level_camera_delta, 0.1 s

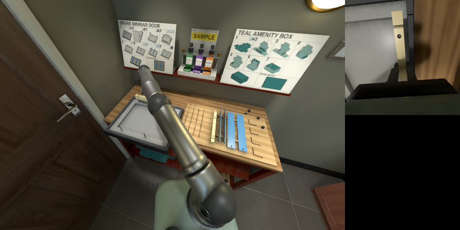R -178 589 681, 0 100 0, 31 0 95, 19. Base. Camera 697, 0 75 66, 100 0 0

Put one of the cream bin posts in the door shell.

R500513500500500500481 B500500500
